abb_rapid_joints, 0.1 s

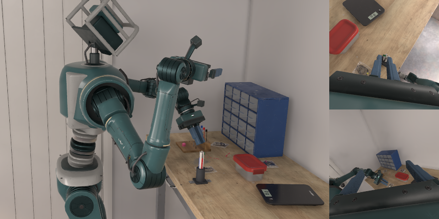R joints 24 56 52 117 -62 88 2, 319 -362 1401, 67 74 -7, 73 -67 -15, 110. L joints 75 24 -82 110 -118 64 18, 445 -66 1051, 30 -51 -81, -92 -39 -10, 14. Torso joints 486. Base. Camera -115 -1514 1576, 26 93 -25, 96 -26 3
T_ROB_R: MoveAbsJ [24.4,56.1,51.8,117.4,-62.4,88.4,2.0], vmax, fine, tool0;
T_ROB_R: g_MoveTo 110.0;
T_ROB_L: MoveAbsJ [75.4,23.7,-81.9,109.5,-118.1,63.7,18.1], vmax, fine, tool0;
T_ROB_L: g_MoveTo 14.2;
Set_torso [485.9];
Set_base [0.0,0.0,0.0];

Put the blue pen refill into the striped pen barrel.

T_ROB_L: MoveAbsJ [74.6,30.5,-80.5,113.0,-119.9,65.1,22.9], vmax, fine, tool0;
Set_base [-0.1,0.2,0.0];
